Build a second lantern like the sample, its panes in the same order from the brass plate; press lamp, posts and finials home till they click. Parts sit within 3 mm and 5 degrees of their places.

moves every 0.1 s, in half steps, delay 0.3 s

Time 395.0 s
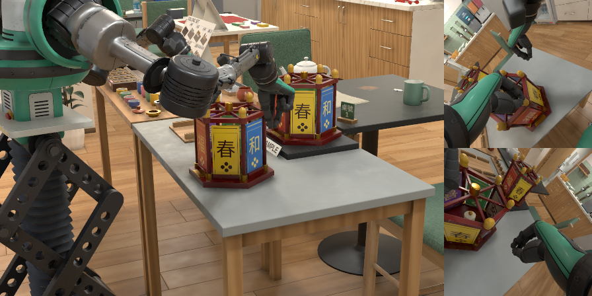C519 R526613629500600500553500585000t515542624i524550625m506550625r490541560l478541555e480566531 L485603646502600500400502490000t515456624i523449626m506449624r490460561l478460555e403587700

hold
Lr500500502
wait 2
R513502487 L500512500
R524502473 L501492501
R536500456 L499474510
R538498445 L494460525t501492497
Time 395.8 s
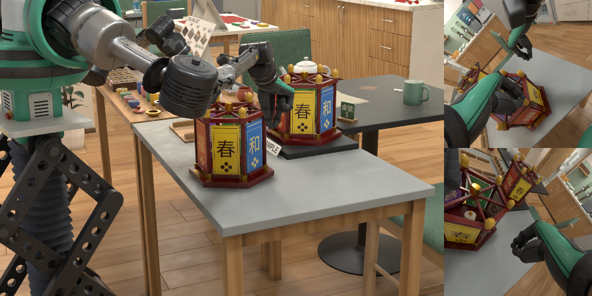C519 R526613629500600500553500585000t515542624i524550625m506550625r490541560l478541555e480566531 L485603646502600500400502490000t515456624i524449625m506449624r490459562l479460556e403587700

R536498442 L481464552t501491497i499505498m500504498
R531498446 L474478576500498500500
R524500462t500495501i501507502m501507501r500500502l500499501 L468494599t501501499i500496500m501495500r500500501l500500501e437490559
R517500475t500479502i503522503m501520502r500498503l500500502 L468502610t500520501i502481502m500483501r500500502l500500502
R509500489t501474501i501527501m500532501r500498504l500500502 L467506614499498501500t501528502i501471502m501473502r500501503
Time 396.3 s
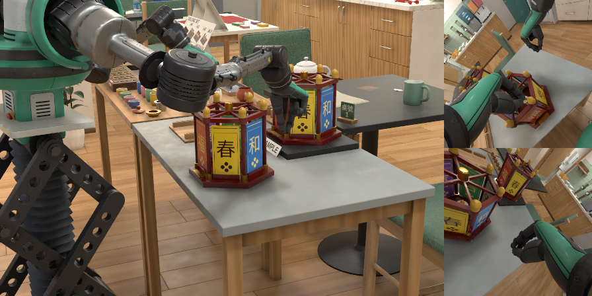C519 R534614618499600500553500585000t515542624i524550625m506550625r490541560l478541555e478561525 L483597651501600500400501490000t515456624i524449625m506449625r490459562l479460556e403585703

Rt500474499i500524498m500522499l500500502 L465510613t500530501i500478500m500479501r500501503l500500502
Ri498515498m500514499r500500502 L465512613500498500500i498484498m500483499l500500502
R500500500m500506499l500500502 L464516614
Rt500497500r500501501 L464520612501498501500
Rl501499502 L464522612
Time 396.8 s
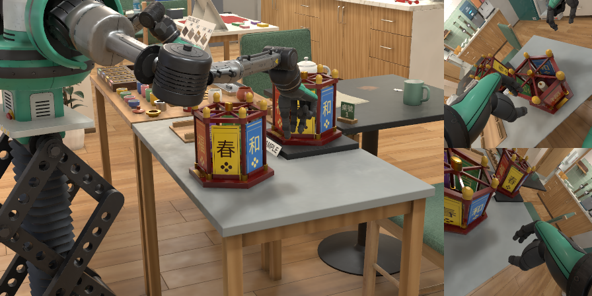C519 R537613612499600500552500585046t515517625i525577627m506579626r490539564l478540557e477559523 L475597678500600499401500489042t516482625i525424627m507424626r490460565l479461558e384583716

L467524612500498500500
L467526612500498500500
L465532610
L467534606500498500500
L471538593500498500500
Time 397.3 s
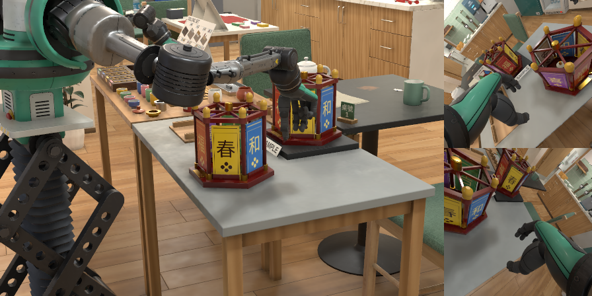C519 R537614612499600500553500585060t515509624i524584626m507585625r490540566l479539560e477559523 L467602706500600500401500488060t515490625i524416625m507416625r490460566l479461559e364578724

L476538575
L483534548501498501500
L491526525
L496516510
hold
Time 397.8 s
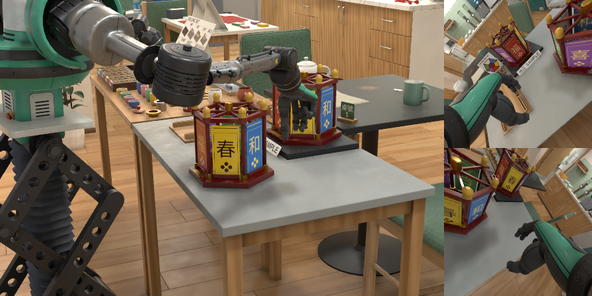C519 R537614612500600500553500585060t515509624i524584626m507585625r490540566l479539560e477559523 L460609729500600500401500486060t515490625i524416625m507416625r490460566l479461559e352573726

hold
hold
hold
hold
hold
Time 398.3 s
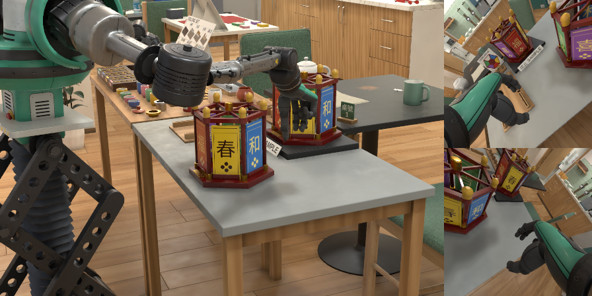C519 R537614612499600500553500585060t515509624i524584626m507585625r490540566l479539560e477559523 L458614734500600500401500486060t515490625i524416625m507416625r490460566l479461559e350573726

hold
hold
hold
hold
hold
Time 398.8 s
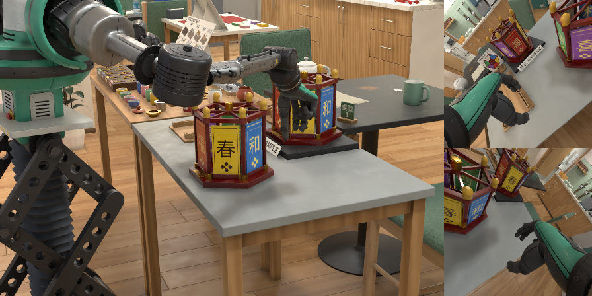C519 R537614612499600500553500585060t515509624i524584626m507585625r490540566l479539560e477559523 L458614734500600500401500486060t515490625i524416625m507416625r490460566l479461559e351573726

done
